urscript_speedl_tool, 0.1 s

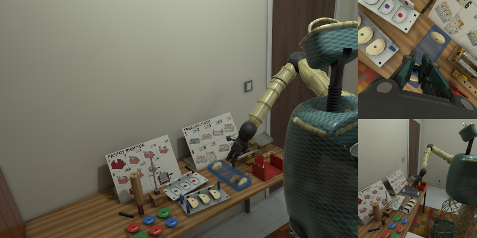R 214 864 1387, -36 89 29, 60 -1 80, 16. Base. Camera 1046, -4 39 92, 99 11 0

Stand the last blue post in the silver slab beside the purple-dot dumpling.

speedl(in_tool([-0.046, -0.214, 0.077, 0.20, 0.00, -0.31]), a=5)
rq_move(255)
set_base([0.000, 0.000, 0.00])
